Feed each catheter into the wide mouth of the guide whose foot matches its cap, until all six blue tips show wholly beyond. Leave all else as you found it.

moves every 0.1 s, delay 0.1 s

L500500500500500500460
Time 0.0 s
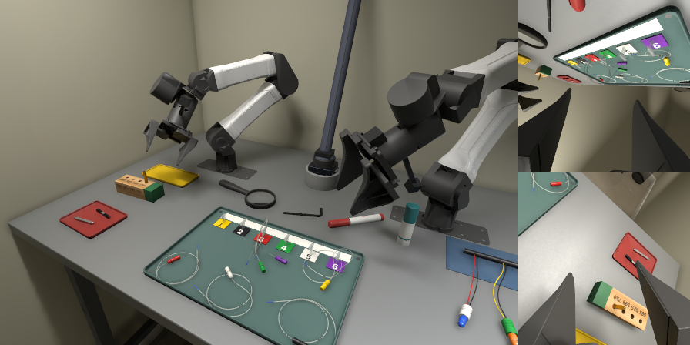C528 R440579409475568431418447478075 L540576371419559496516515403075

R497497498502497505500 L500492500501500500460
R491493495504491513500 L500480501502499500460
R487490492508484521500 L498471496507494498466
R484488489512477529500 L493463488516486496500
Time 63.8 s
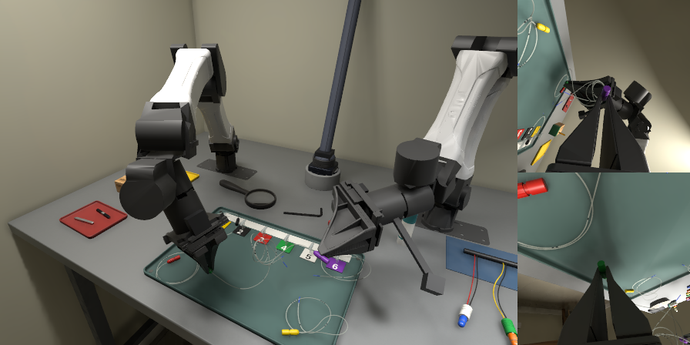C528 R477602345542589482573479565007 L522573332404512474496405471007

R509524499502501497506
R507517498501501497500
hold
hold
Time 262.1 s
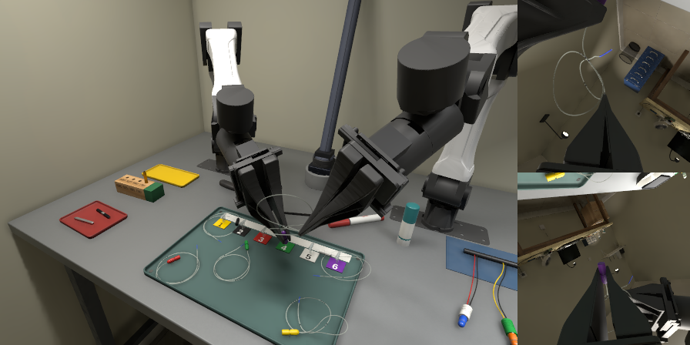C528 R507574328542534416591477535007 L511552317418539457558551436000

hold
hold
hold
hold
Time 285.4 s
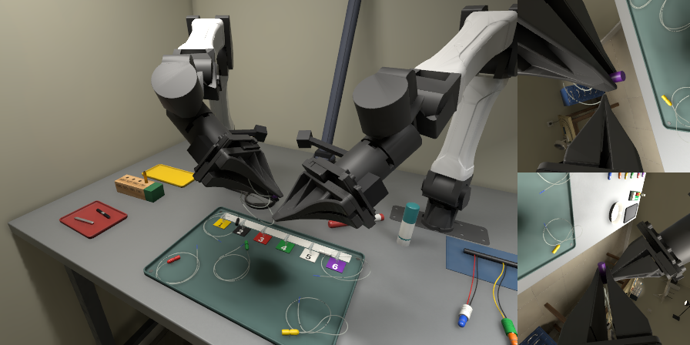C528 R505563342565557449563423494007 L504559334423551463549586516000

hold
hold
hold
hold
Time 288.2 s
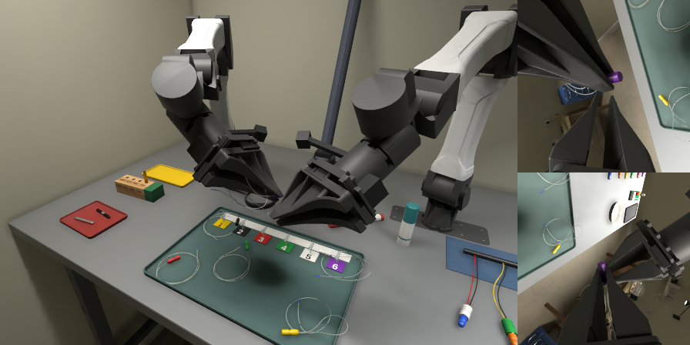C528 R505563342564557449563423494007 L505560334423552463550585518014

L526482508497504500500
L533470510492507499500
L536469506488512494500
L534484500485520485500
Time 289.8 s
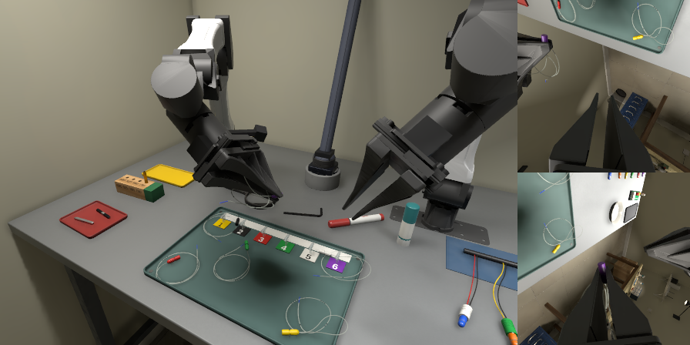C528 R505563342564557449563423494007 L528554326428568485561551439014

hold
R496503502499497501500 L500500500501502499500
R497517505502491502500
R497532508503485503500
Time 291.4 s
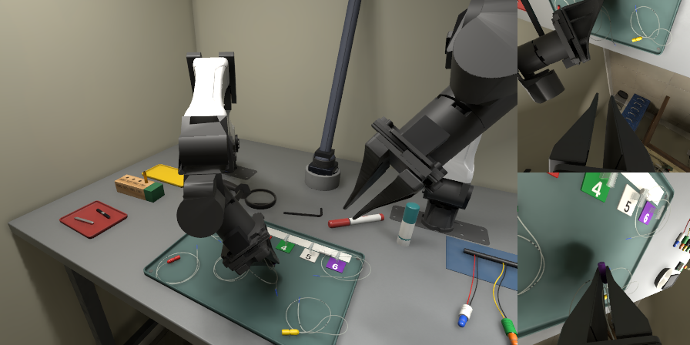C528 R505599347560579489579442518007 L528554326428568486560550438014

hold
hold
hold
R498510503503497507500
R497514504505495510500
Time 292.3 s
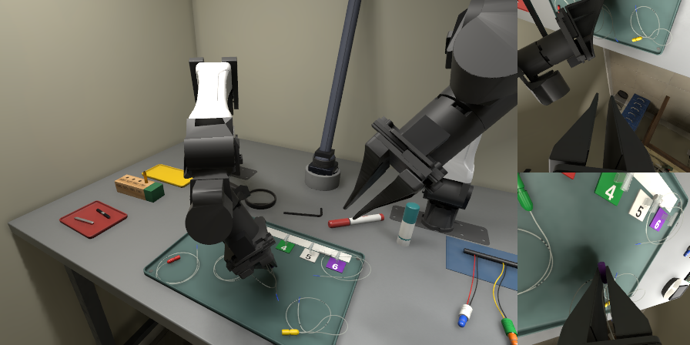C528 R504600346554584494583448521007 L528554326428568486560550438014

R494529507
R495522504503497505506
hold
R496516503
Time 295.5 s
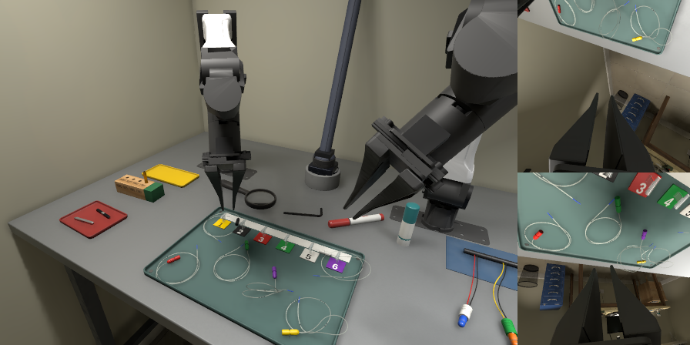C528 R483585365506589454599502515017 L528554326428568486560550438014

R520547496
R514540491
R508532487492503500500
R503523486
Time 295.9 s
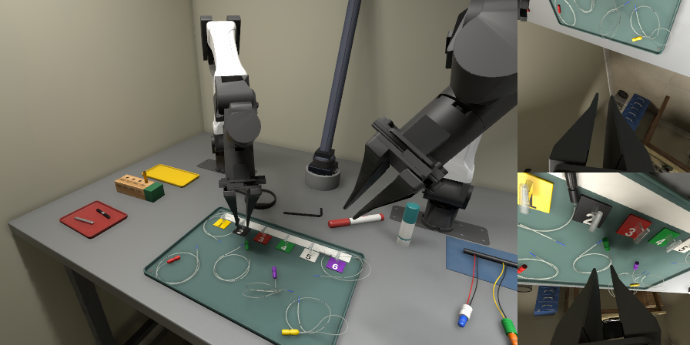C528 R489598369507588454599501517017 L528554326428568486560550438014

hold
hold
R500507494
hold
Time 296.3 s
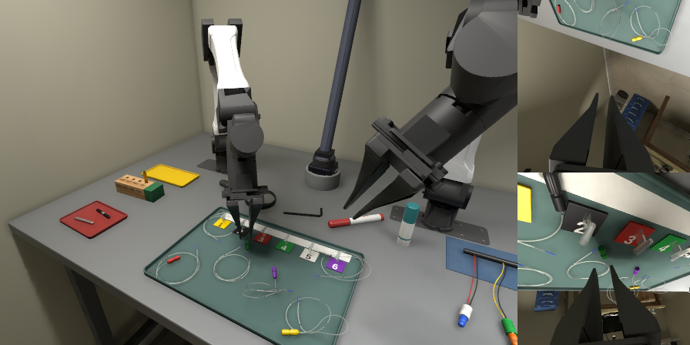C528 R490602366507586450599502516017 L528554326428568486560550438014

hold
R500515501500503501500
R500521502
R500525503500504501500
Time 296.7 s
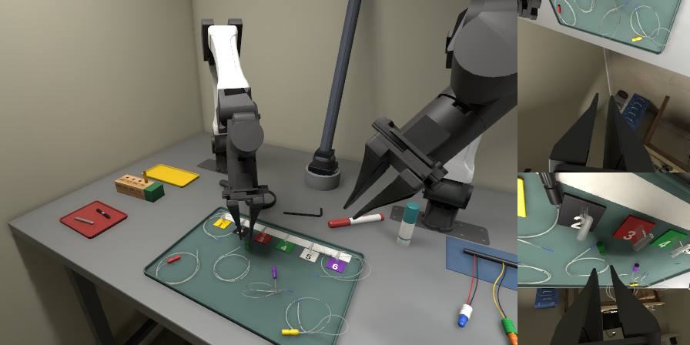C528 R490602365507585448599501515017 L528554326428568486560550438014

R499526503
R499521501
hold
hold
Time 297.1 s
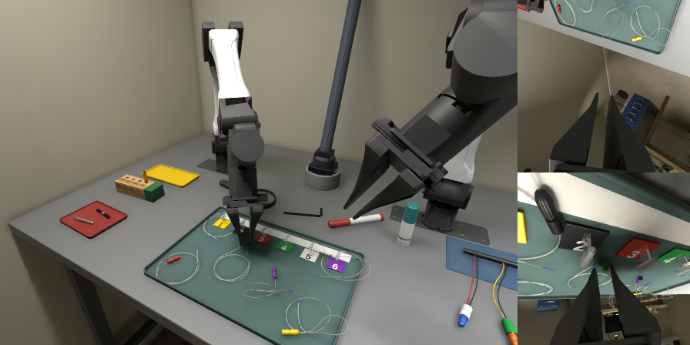C528 R490607367506586449599501514017 L528554326428568486560550438014

R500508498
R500509500500502501497
R499509501501502501496
R499509501501502501497
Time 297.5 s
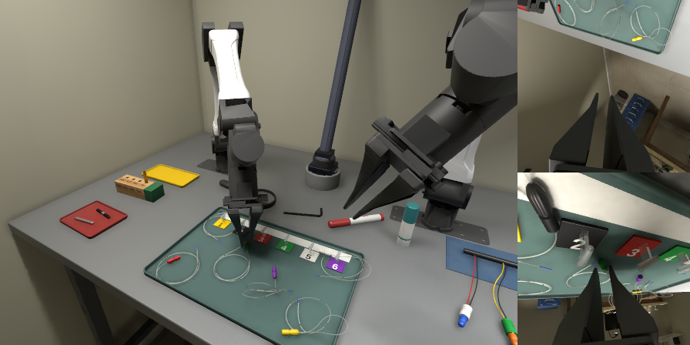C528 R490607366506585448599501514013 L528554326428568486560550438014

hold
R499509501501502501497
hold
hold
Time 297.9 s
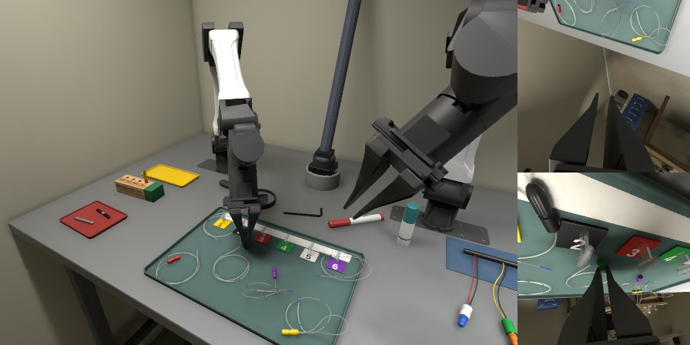C528 R490607366506585448599501514007 L528554326428568486560550438014

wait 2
R500489500500502501500
R500468499499502501500
R500448499
R500428498
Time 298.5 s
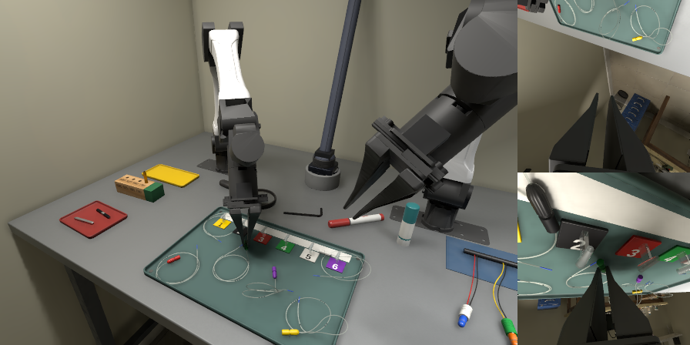C528 R490607366506585448599501514007 L528554326428568486560550438014

R502416498497501500500
R506420504498500501500
R522444514503496502500
R540471523507492503500
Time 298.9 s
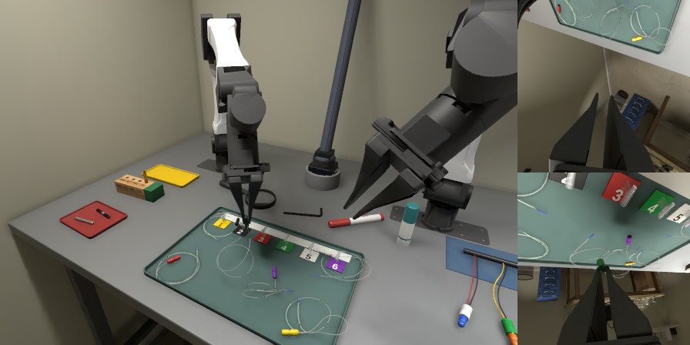C528 R491587362507582444599501514007 L528554326428568486560550438014

R559490523506488502500
R569499518503487501500
R570505513501487501500
R565508510500489501500
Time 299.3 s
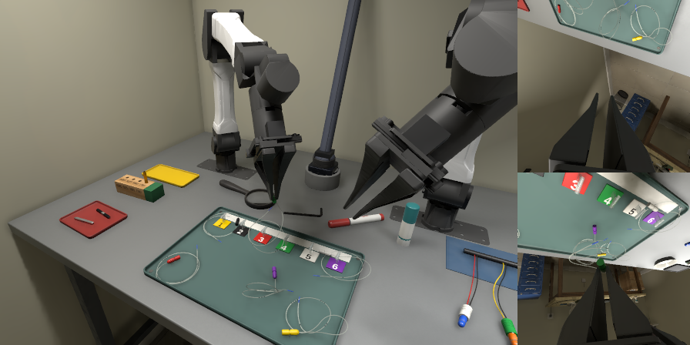C528 R506578367514583446596501527007 L528554326428568486560550438014

R553508507500492501500
R540504504499495501500
R525500497498498500500
R513498494497501500500
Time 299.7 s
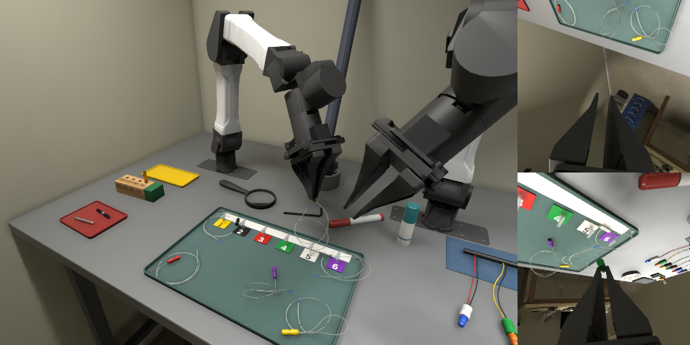C528 R524581372521584451592501540007 L528554326428568486560550438014

hold
R503498491
hold
hold
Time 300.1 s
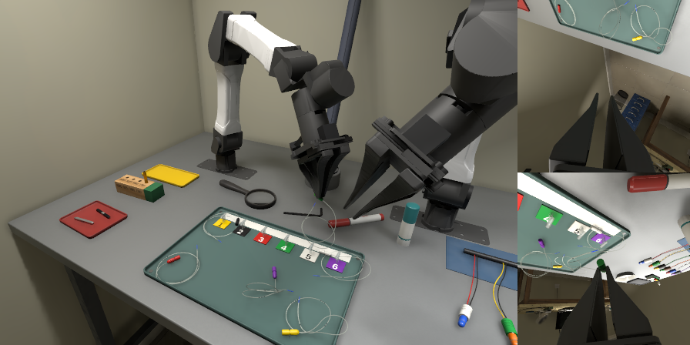C528 R526581373521584451591501542007 L528554326428568486560550438014

hold
hold
hold
hold
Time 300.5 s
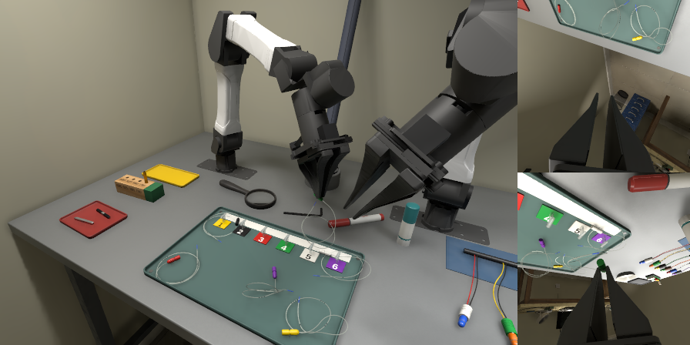C528 R526581373521584450591501541007 L528554326428568486560550438014

hold
hold
hold
hold
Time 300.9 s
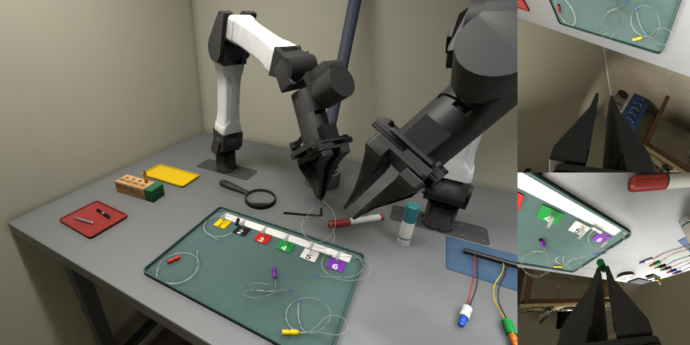C528 R526581373521584450591501541007 L528554326428568486560550438014

hold
hold
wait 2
R499513496500500500500
R495526499502498500500
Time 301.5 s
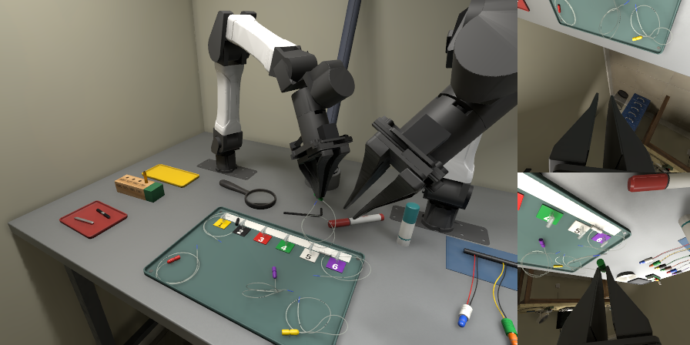C528 R526581373521584450591501541007 L528554326428568486560550438014

R491537500502497500500
R489545503503497501500
R490544501
R497538496
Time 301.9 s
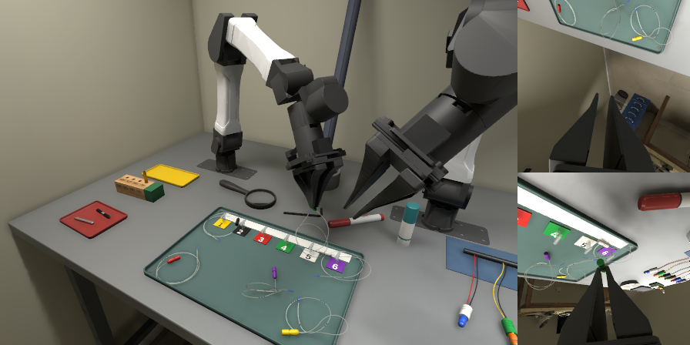C528 R523590374520586453591502541007 L528554326428568486560550438014

R503535494498500498500
R507535495497503499500
R511532497496507499500
R515528499494511499500
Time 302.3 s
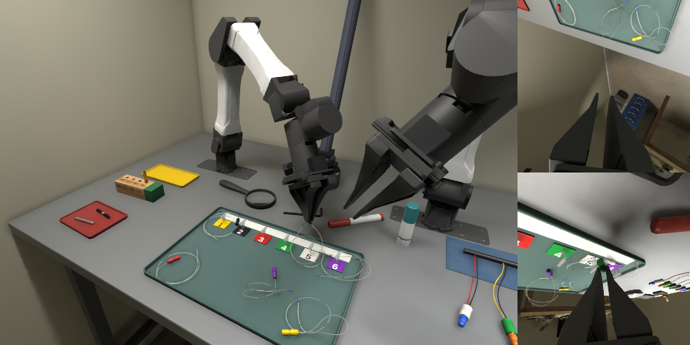C528 R522598374520586453591502541007 L528554326428568486560550438014

R517524499493514499500
R517521499492514499500
R511521497494513499500
R505521496
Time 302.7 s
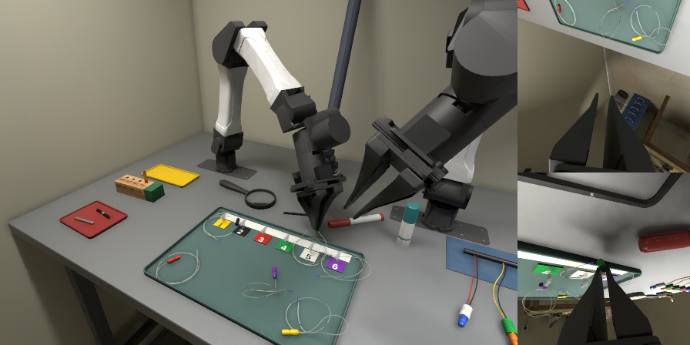C528 R528603376517584448594503534007 L528554326428568486560550438014

hold
R499514497498506501506
R499511498498504501500
hold
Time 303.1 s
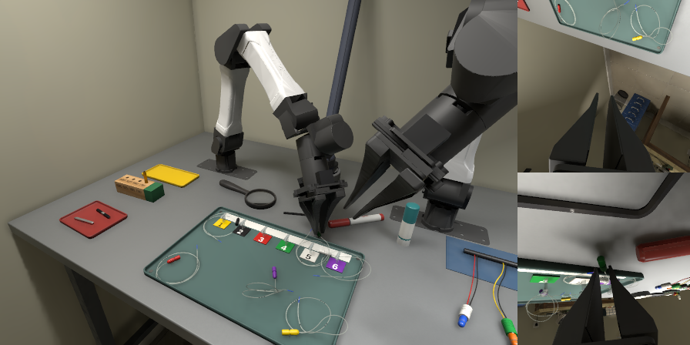C528 R528606375514582445596503529013 L528554326428568486560550438014

hold
hold
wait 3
R499490500499502501500
R499470499499502500500
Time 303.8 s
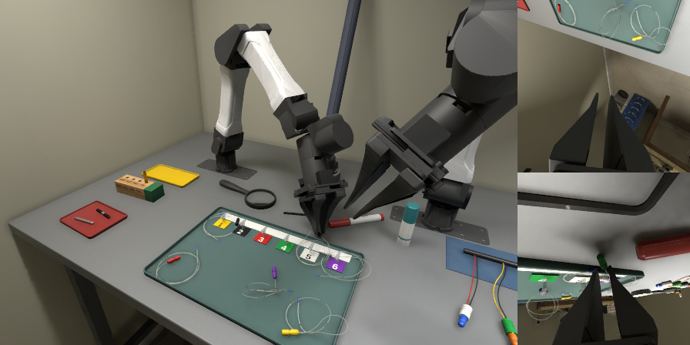C528 R528606374514582444596503528013 L528554326428568486560550438014

R498453499500502498500
R496440500501503496500 L499502501503500498504
R483439504502507492500 L493509506506495493500
R465451512505512489500 L486518512510488487500
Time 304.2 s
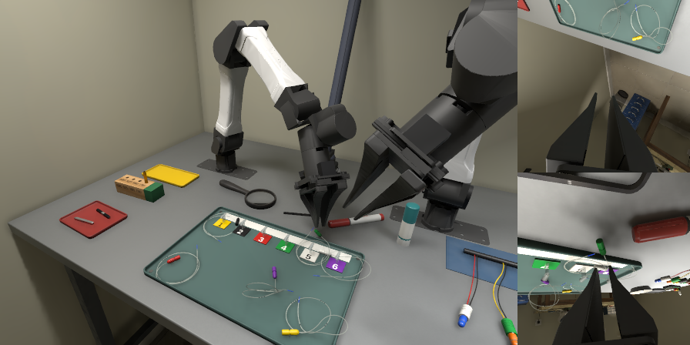C528 R528598374514582444596503527013 L528554326428568486560550438018

R444466513506519484500 L476532520514478477500
R432476511505524479500 L468546529517468468500
R426485512505527475500 L463559534513458462500
R427488513504527473500 L464568535506450459500
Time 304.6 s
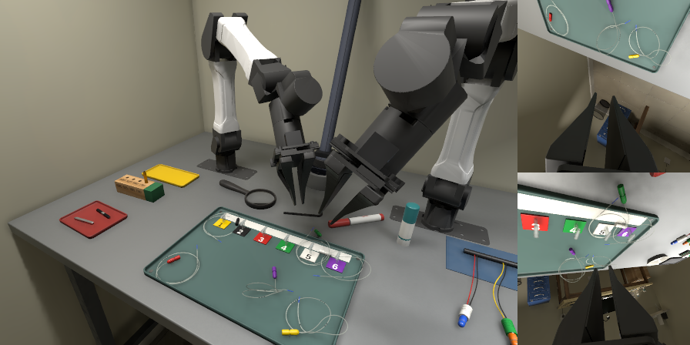C528 R512586372514579441599489509013 L519561333442580486574545451018

R430486511501526471500 L469572535494445461500
R432484510498525471500 L475572532483445466500
R438483508495522473500 L484571523476451474500
R445483506493519475500 L492568512473460482500
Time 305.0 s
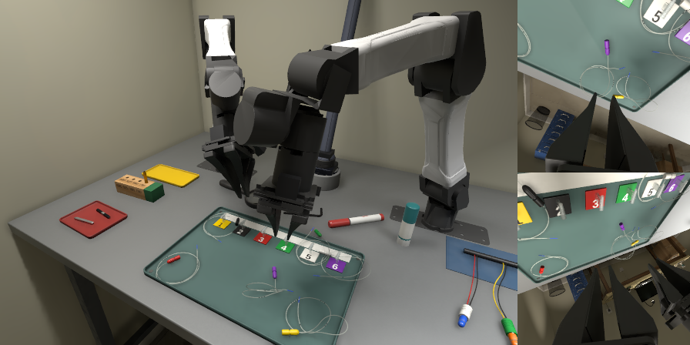C528 R486583375512577437592468478013 L506582348481594472598514484018

R459485503492513479500 L499557499476470490500
R472486501492509483500 L503544492
R488489500 L506532489
hold
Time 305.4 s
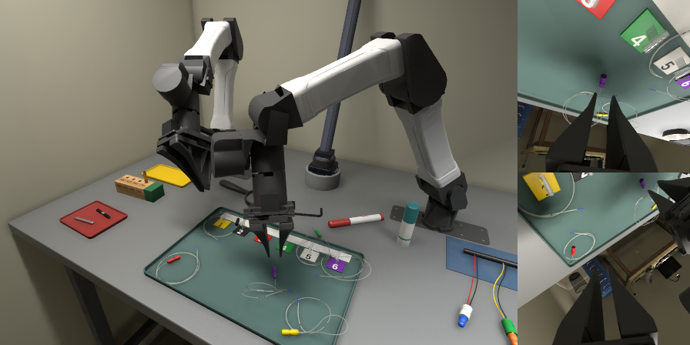C528 R470580376512572432580453464013 L505598352503588453600501507018

hold
R506494499
hold
hold
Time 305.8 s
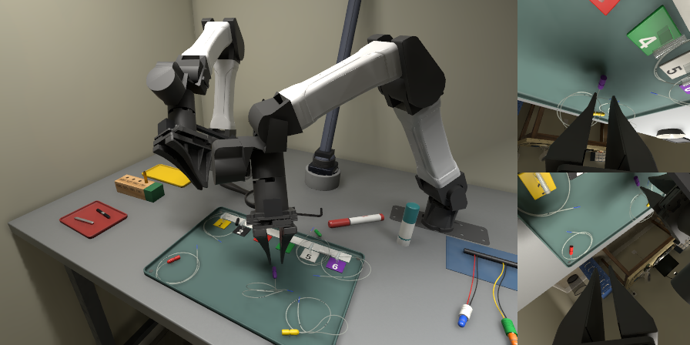C528 R469579376515571431579449465013 L504599351503586450599503511018

L499507493499500505500
L498506490500502510500
L499517490501503508500
L497520491502503507500
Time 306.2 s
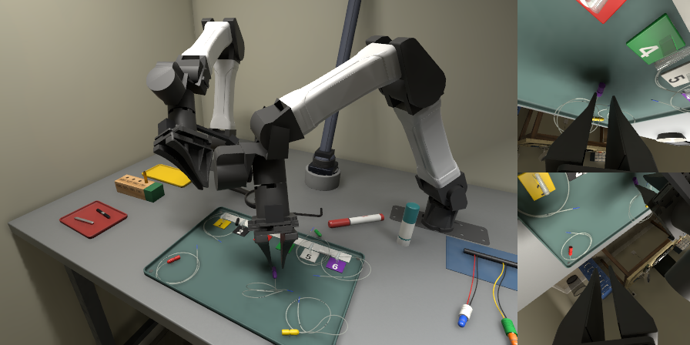C528 R470579376515571431579449465013 L506603350503586449599503512018

L491514493501502506500
hold
L492513493
hold
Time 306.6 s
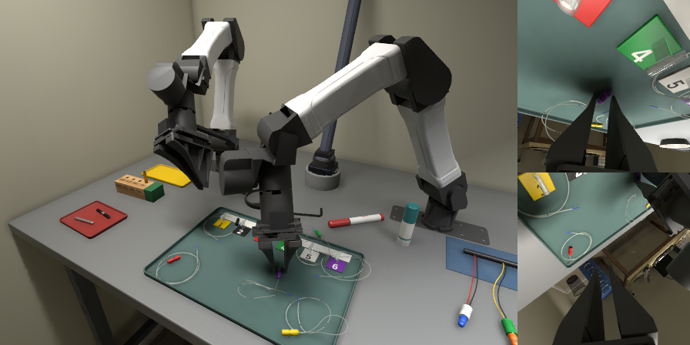C528 R470579376515571431579449465013 L506604350501587451600504509018

L492512493500499505497
hold
L494512493500499504497
hold
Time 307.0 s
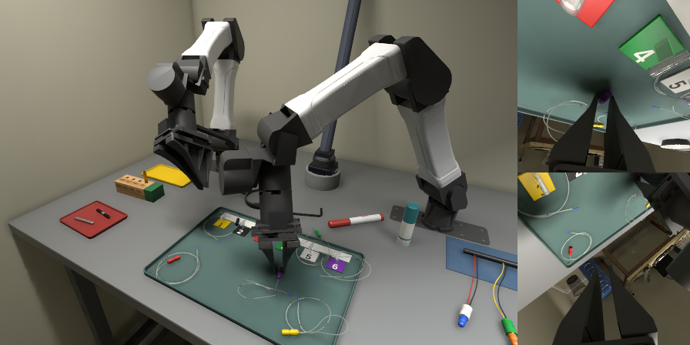C528 R470579376515571431579449465013 L505604350499587451599506508012

L496513494500499503497
hold
L499513495501499501497
hold
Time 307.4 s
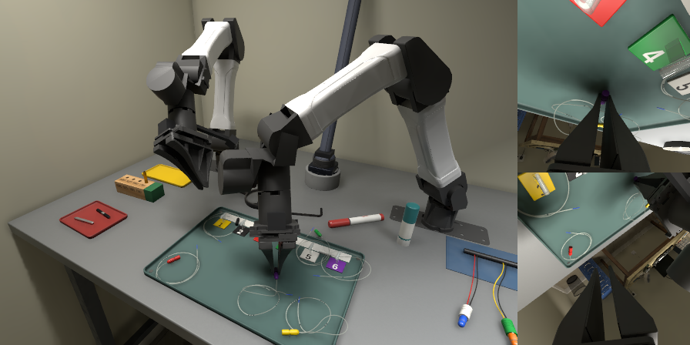C528 R470579376515571431579449465013 L504604349498587450599507508007

hold
L502513497501499500500
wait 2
L496488501501499503500
L490463504500500505500
L488443507501500506500
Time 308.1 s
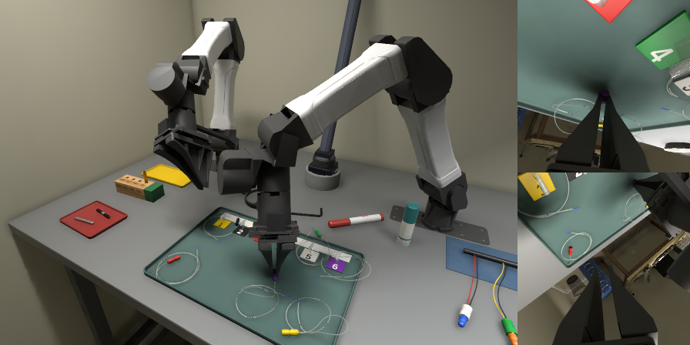C528 R470579376515571431579449465013 L504604349497586450599509509007

L488427508504499506500
L494430503516494505500
L506445500530489502500
L517462497544484502500
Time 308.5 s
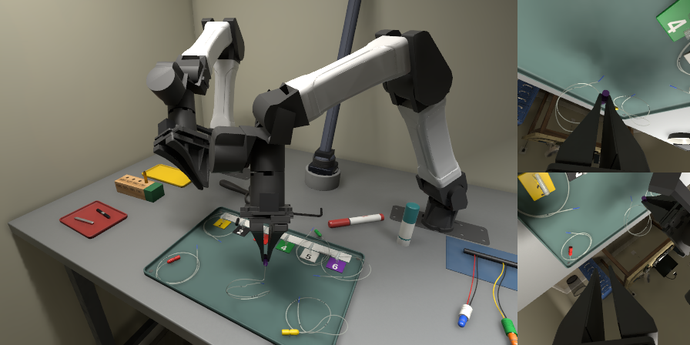C528 R470579376515571431579449465013 L498591348492587451599514509007

L526481496554481502500
L533491504560481505500
R503497498 L532488517562482511500
R508502496498502498500 L521477524560482519500
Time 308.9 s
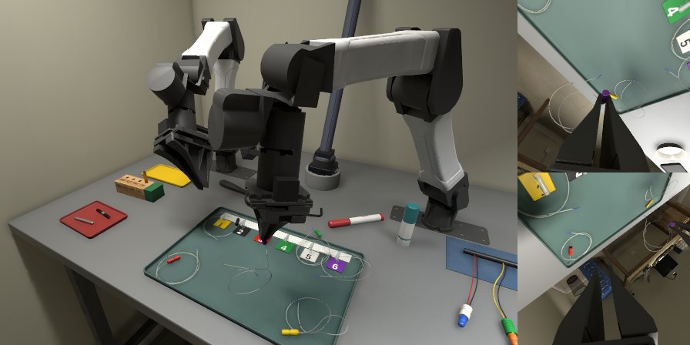C528 R470579376515571431579449465013 L501578341488597481594518530007

R514507492499503497504 L510470525557482525500
R526510487498505495500 L507465524555480529500
R537511481497506492500 L505456521553479532500
R544511476496507489500 L503450518549478535500
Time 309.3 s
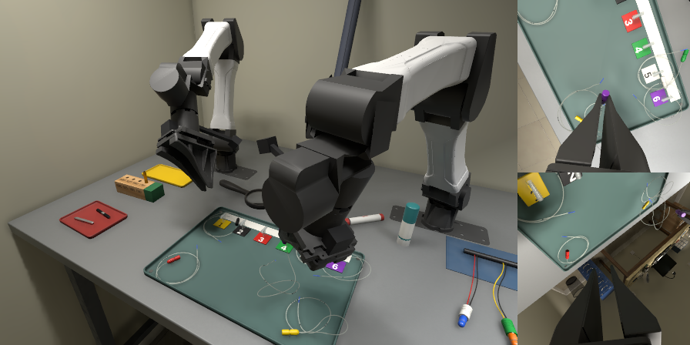C528 R473579375517570430578447466017 L509578343474592529584507554007

R547511472496509486500 L500448513545478536500
R545510469496510485500 L497453509537480533500
R543509469495510484500 L495459506529484528500
R535507471496509486500 L494465501518489522500
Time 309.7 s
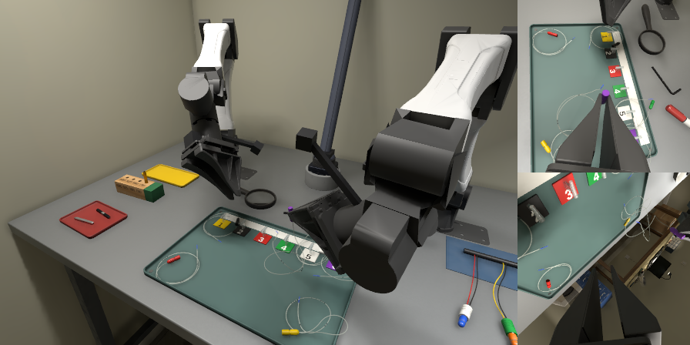C528 R488582370524566429571439466017 L513570348446563556569496572007

R527506476496509488500
R516503481
R508502487 L498482497501497509500
R502503492498505497500
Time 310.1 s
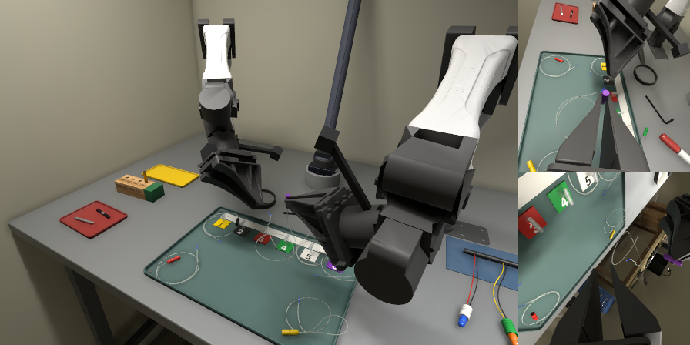C528 R498584364528562426562430465017 L511565349434545560564493576007

hold
hold
hold
hold
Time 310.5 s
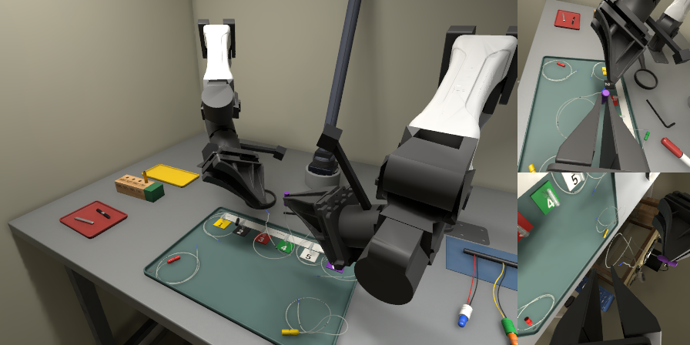C528 R498582363528559424560428465017 L511564349433543560564494577007

hold
hold
hold
hold
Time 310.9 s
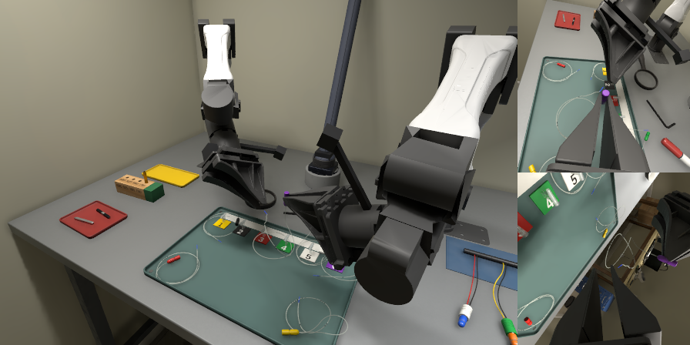C528 R498582362528559424560427465017 L511564349432543560564494577007

hold
hold
R497500498504494504500
R495492496506486507500
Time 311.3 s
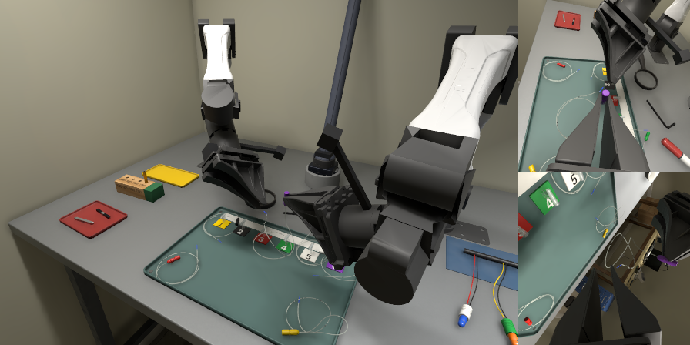C528 R498582362528559424560428465017 L511564349432543560564494577007

R493485492509476511500
R493477489510468512500
R495481491511463511500
R500492499514460509500
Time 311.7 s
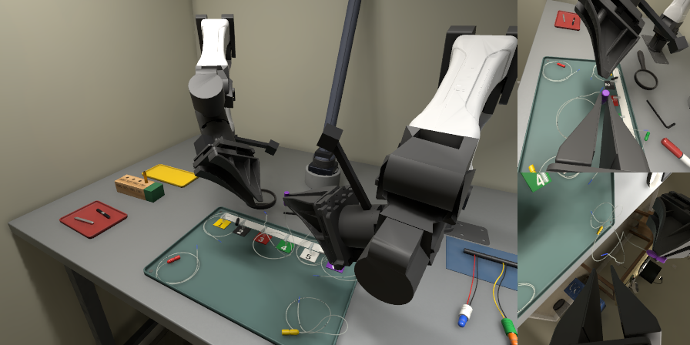C528 R496575356533564430571434473017 L511564349432543560564494577007

R503504505516459507500
R507510508516460505500
R512513507514463502500
R515514507512468500500
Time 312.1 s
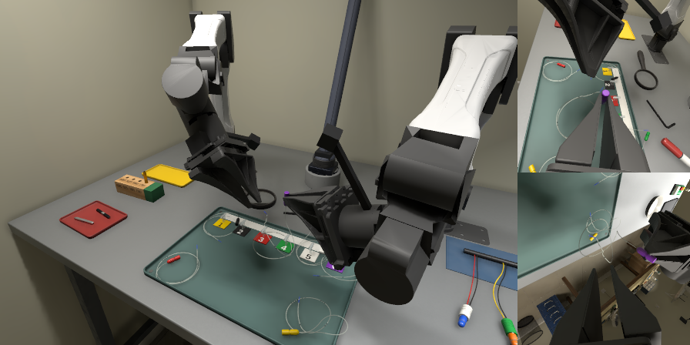C528 R496572350546572448582443494017 L511564349432543560564494577007

R514520506510478500500
R511525505509488501500
R510525505
R511521502
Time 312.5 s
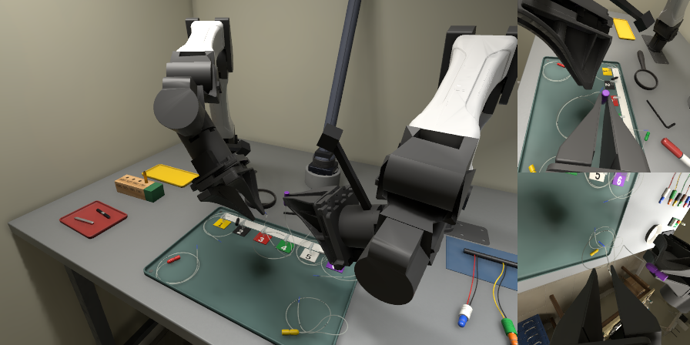C528 R498576349553576463583444505017 L511564349432543560564494577007

R509515500
hold
hold
hold
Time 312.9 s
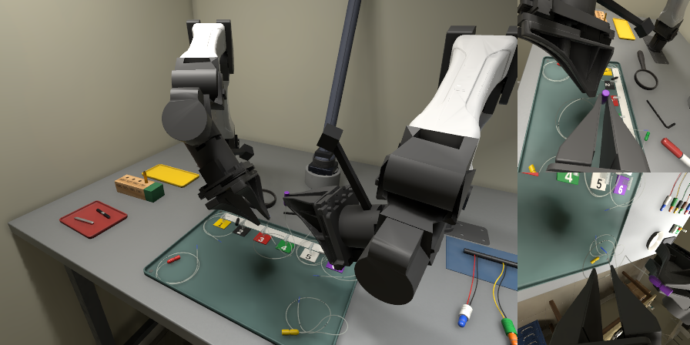C528 R500578350554577465583444505017 L511564349432543560564494577007

hold
R504502502500499500500
R505495505499499500500
R507493507499498500500
R508493508
hold
R505493507 L502490499
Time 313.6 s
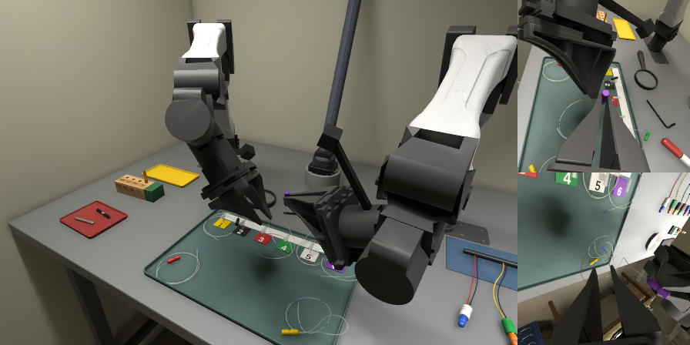C528 R501578350554577466583444506017 L511564349432543560564494577007

hold
hold
hold
hold
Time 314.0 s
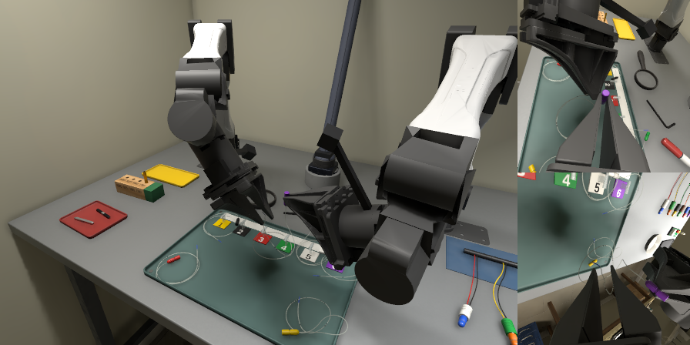C528 R501578350554577466583444506017 L511564349432543560564494577007

hold
hold
hold
hold
